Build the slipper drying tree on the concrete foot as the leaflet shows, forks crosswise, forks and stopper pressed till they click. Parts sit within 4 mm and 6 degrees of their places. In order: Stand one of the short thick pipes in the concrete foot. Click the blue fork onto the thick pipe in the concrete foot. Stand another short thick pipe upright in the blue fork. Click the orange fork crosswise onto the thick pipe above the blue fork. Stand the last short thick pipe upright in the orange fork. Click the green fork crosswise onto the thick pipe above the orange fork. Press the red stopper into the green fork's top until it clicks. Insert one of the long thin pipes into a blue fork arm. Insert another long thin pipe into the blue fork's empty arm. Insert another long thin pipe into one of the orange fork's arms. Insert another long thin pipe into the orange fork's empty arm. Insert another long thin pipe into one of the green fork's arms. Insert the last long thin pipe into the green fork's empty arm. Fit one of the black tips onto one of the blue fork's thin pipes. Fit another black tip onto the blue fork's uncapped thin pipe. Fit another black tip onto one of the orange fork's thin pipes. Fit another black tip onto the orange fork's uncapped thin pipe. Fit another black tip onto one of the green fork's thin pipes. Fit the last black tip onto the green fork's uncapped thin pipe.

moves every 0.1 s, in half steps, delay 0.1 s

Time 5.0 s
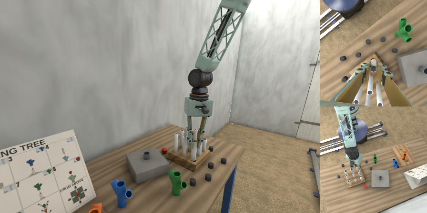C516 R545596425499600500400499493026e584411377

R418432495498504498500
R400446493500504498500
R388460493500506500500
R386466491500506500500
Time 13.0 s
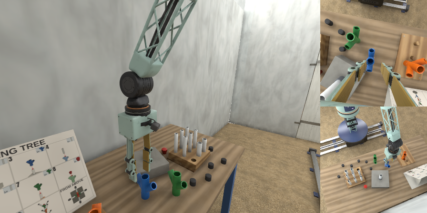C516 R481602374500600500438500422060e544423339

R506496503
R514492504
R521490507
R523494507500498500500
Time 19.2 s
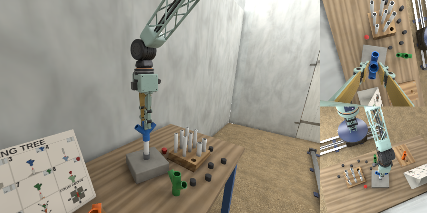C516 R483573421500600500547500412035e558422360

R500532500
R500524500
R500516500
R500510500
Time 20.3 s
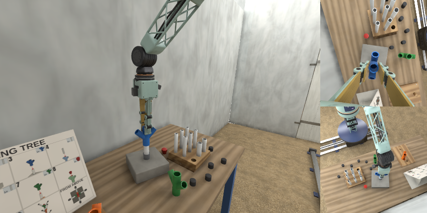C516 R483578421500600500547500412035e558425360

hold
hold
hold
hold
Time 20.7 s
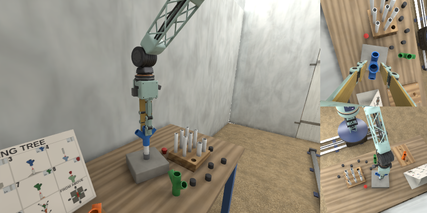C516 R483578421500600500547500412052e557425360

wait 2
R500488500
R500474500
R506450501
R518438504500502500494
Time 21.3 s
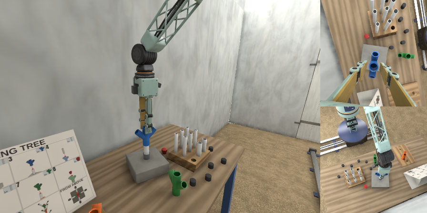C516 R483573421500600500547501412052e559421359

R549440510500506500500
R581458517498510498500
R604482522498514498500
R612494525498516498500
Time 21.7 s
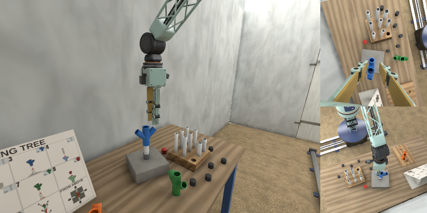C516 R497564424500600501541501409046e568409360

R616504525498516500500
R614510525498516498500
R616518525498516498500
R612522525498516498500
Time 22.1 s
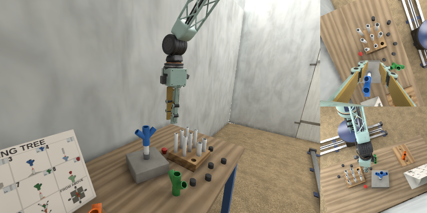C516 R521566429499600501530501405046e581400366

R610530524499516496500
R606538524499516496500
R600550521501516496500
R594564520500516498500
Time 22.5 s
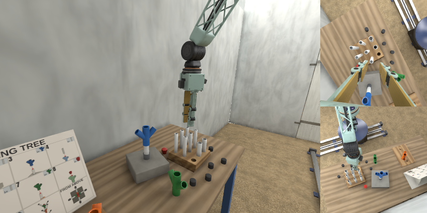C516 R543574434499600500519500402046e590399373

R579580516500516498500
R561590512500516498500
R535592507500512498500
R518584502
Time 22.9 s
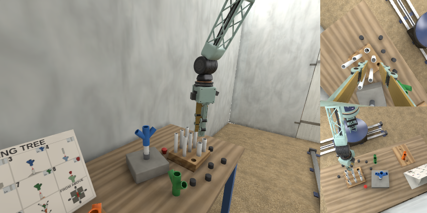C516 R556591437499600499509499400046e594409383

R506574501502502498500
R502566500
R500554500
R498542500
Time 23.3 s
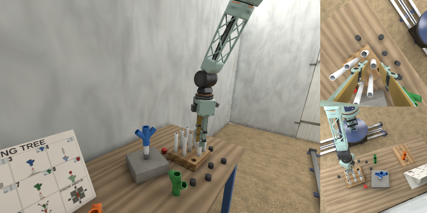C516 R556605437500600499508499400046e591419387

R498526500
R500514500
hold
hold
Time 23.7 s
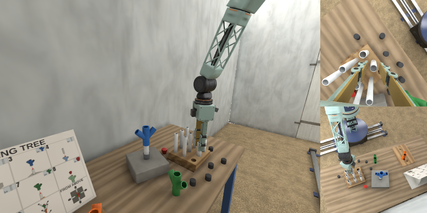C516 R556609437500600500508500400046e590422388

hold
R500500500500500500460
R500500500500500500460
R500500500500500500460
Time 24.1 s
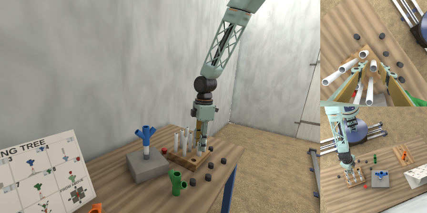C516 R556609437500600500508500400033e590422388

R500500500500500500467
hold
hold
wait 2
R500488500
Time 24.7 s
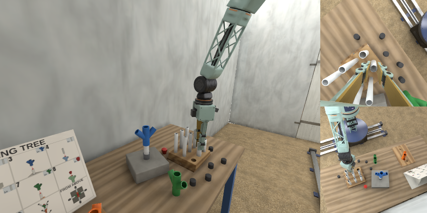C516 R556609437500600500508500400026e590422388

R500474500
R500452500
R498436500
R496418497498502498500
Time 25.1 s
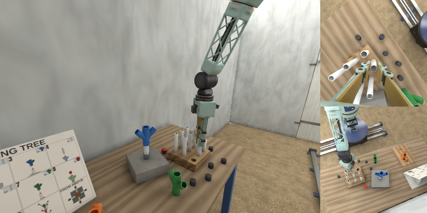C516 R556600437499600501508501400026e592415386

R491402495
R481394487498502498500
R472392482498502500500
R461394477498504500500
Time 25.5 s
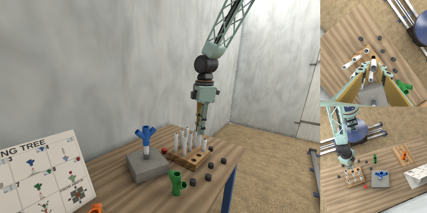C516 R553579434499600501506501400026e594400377

R451400475496504499500
R433410473496504497500
R419422475
R406436478498504500500
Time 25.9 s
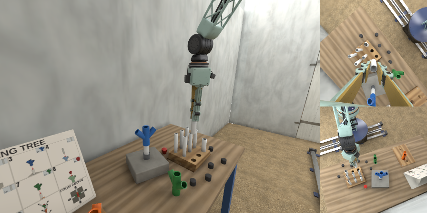C516 R540560429500600501503501400026e592390366

R400444481
R393450482498504502500
R391458484498504502500
R389462486500504502500
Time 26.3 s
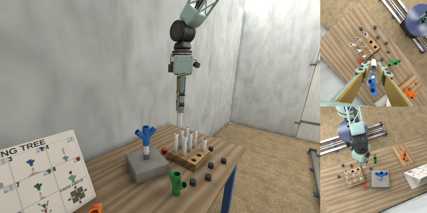C516 R519549426501600499500499400026e583392360

R389468487
R387472487500504502500
R387480487499504504500
R397494487
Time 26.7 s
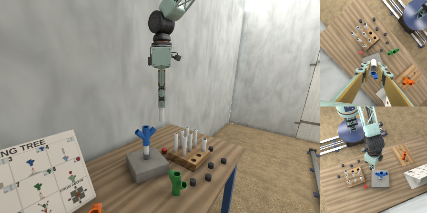C516 R497543423501600499498499400026e572399356

R415508489501502504500
R440522494
R464526497
R484524500
